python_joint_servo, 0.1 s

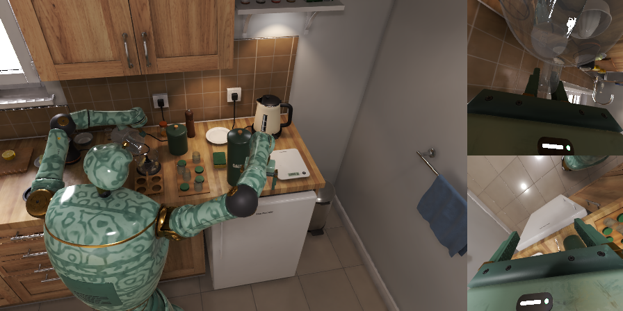R joints 28 136 -20 107 163 -100 29, 320 -498 256, 0 0 -100, 0 100 0, 110. L joints 130 12 -119 81 -147 121 74, 623 199 235, 47 66 -59, -82 57 -1, 22. Torso joints 297. Base. Camera -591 -523 1215, 74 10 -67, 16 -99 2
right.servo_j([0.480, 2.373, -0.347, 1.862, 2.853, -1.741, 0.501])
right.gripper.move(0.110)
left.servo_j([2.268, 0.218, -2.085, 1.420, -2.561, 2.114, 1.285])
left.gripper.move(0.022)
torso.move(0.297)
base.move(0.000, 0.000, 0.000)

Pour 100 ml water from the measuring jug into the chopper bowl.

right.servo_j([0.482, 2.373, -0.349, 1.862, 2.852, -1.741, 0.500])
left.servo_j([2.273, 0.212, -2.087, 1.421, -2.561, 2.119, 1.285])
left.gripper.move(0.000)
